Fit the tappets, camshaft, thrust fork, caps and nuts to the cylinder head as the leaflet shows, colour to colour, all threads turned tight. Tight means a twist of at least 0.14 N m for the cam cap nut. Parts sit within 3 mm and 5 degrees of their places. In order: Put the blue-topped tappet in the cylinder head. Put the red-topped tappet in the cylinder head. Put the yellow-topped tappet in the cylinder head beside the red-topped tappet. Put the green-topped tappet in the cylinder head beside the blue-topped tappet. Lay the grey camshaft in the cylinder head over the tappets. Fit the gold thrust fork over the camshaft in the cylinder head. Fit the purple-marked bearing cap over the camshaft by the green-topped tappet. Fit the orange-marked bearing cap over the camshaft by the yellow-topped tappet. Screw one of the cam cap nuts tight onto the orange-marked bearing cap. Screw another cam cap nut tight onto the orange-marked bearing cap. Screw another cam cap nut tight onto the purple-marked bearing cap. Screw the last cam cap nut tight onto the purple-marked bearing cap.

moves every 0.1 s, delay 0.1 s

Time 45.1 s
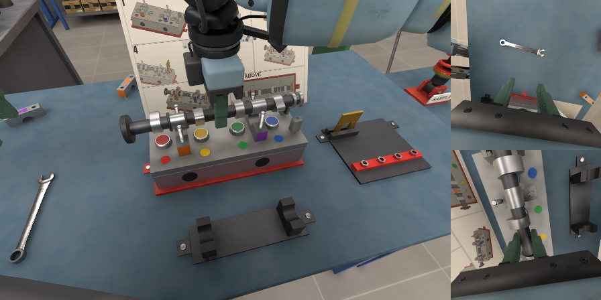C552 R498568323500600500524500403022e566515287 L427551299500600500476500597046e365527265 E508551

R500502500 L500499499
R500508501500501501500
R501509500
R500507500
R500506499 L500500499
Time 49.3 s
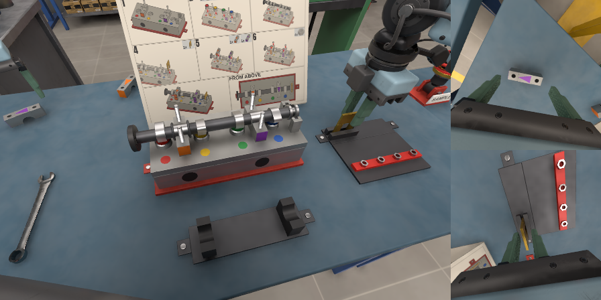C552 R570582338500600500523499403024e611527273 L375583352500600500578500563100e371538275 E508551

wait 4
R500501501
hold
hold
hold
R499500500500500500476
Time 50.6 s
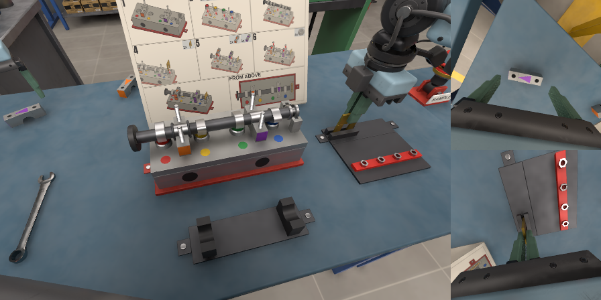C552 R570582338500600500523500403005e611528274 L375583352500600500578500563100e371538275 E508551

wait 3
R500485499
R499470499500502500500
R493459498500510500500
R484458497500520500500e487476503
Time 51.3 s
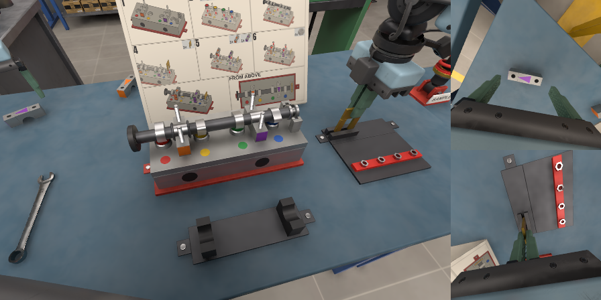C552 R570576338500600500522500402005e611525273 L375583352500600500578500563100e371538275 E508551

R475465497500531500500e484477504
R468475495500539500500e482480505
R466481494500543500500
R466481494500544500500
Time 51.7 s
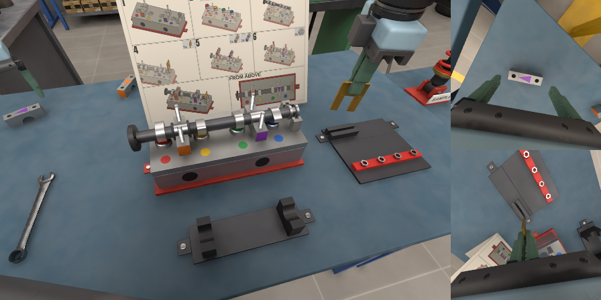C552 R562563336500600500488500401005e605516275 L375583352500600500578500563100e371538275 E508551

R466481494500544500500
R465481494500544500500
R465483495501543500500
R467487495501541500500
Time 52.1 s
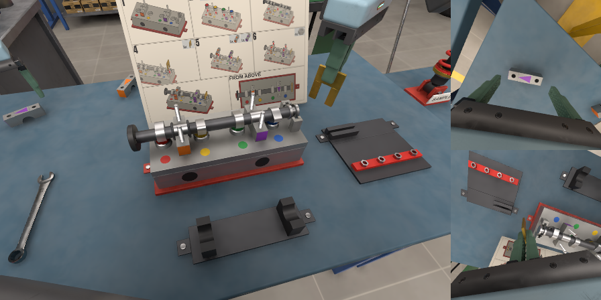C552 R545553333500600500424500434005e595509277 L375583352500600500578500563100e371538275 E508551

R477502496500530501500e486491502
R487515497500518501500e494498502
R495514499500508501500e499503502
R499506500
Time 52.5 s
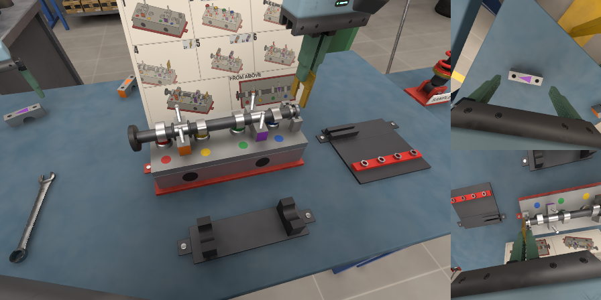C552 R535553332500600500403500474005e589505278 L375583352500600500578500562100e371538275 E508551

R500500500500500500500
hold
R500500500 L500500500
hold
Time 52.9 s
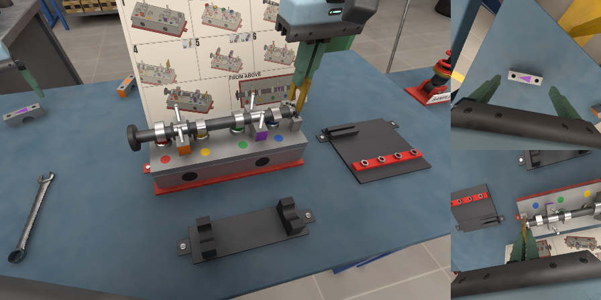C552 R534555332500600500403500476005e589506278 L375583352500600500578500562100e371538275 E508551

hold
R500505500500501500500
R500509501
R500511501
R500509500
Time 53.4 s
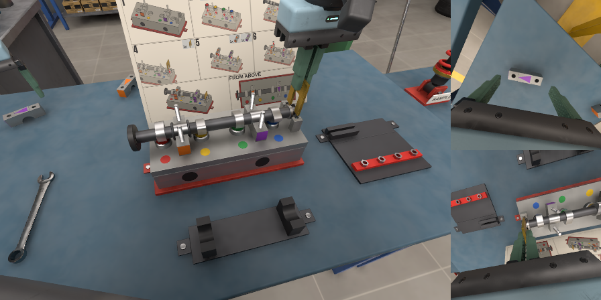C552 R534557332500600500403500477005e589507279 L375583352500600500578500563100e371538275 E508551

hold
hold
hold
R500507500
R500514500
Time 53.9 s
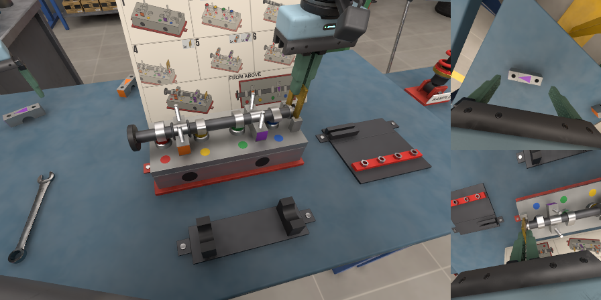C552 R534559332500600500403500477005e589508279 L375583352500600500578500563100e371538275 E508551

R500517500
R500514500
R500508500
R500502500
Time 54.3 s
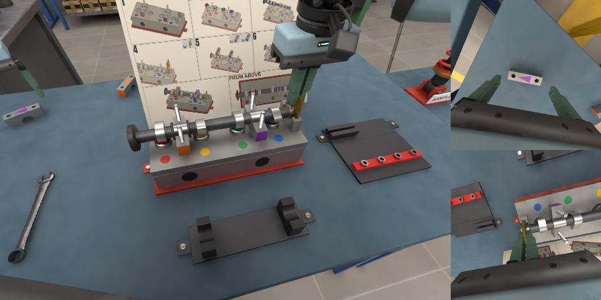C552 R534566332500600500403500477005e590511280 L375583352500600500578500563100e371538275 E508551

hold
hold
L498510500
L497520500500499500500
L497522499e498504498
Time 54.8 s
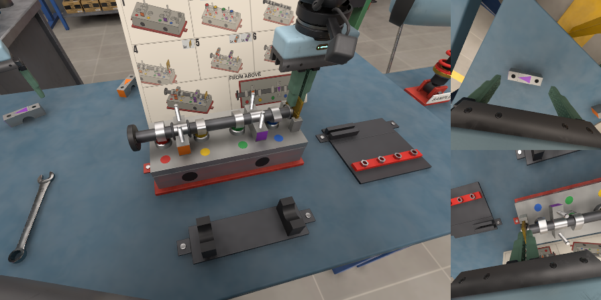C552 R534566332500600500403500477005e590511280 L375583352500600500578500562100e371538275 E508551

L499517500
L500509500
hold
hold
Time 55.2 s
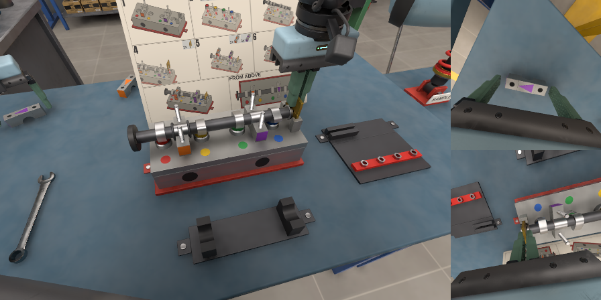C552 R534566332500600500403500477005e590511280 L375592352500600500577500563100e371540275 E508551

hold
L500500500500500500460
L500500500500500500460
L500500500500500500460
L500500500500500500460
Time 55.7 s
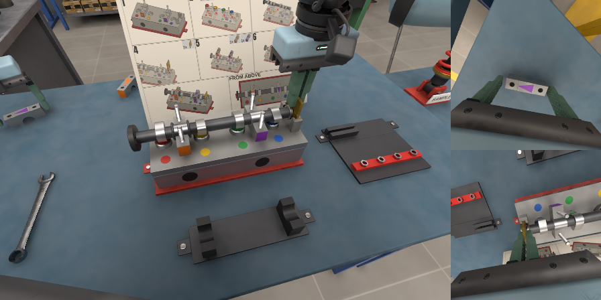C552 R534566332500600500403500477005e590511280 L375592352500600500577500563091e370540275 E508551

L500500500500500500490
L500500500500500500490
L500500500500500500490
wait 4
R500501500500500500518 L500483500
R500499500 L503467500
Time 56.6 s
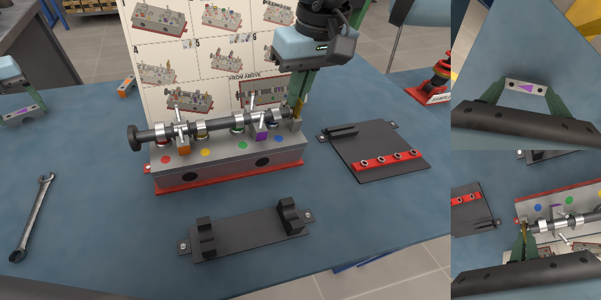C552 R534566332500600500403500477005e590511280 L375592352500600500577500563078e370540275 E508551

R500486500 L515460499500497500500
R502472498 L528463496500493500500
R512471488 L540472493500491500500
R524479477 L548482491500489500500
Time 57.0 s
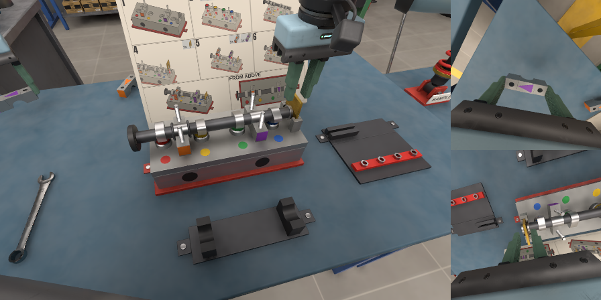C552 R534562332500600500403500477023e590509279 L379579351500600500575500566078e371536275 E508551

R533488470 L553487490500488500500
R536494466 L553488491500488500500
R536497464e540498470 L552488491500488500500e510489510
R536498464e538500468 L551488491500488500500e513487512
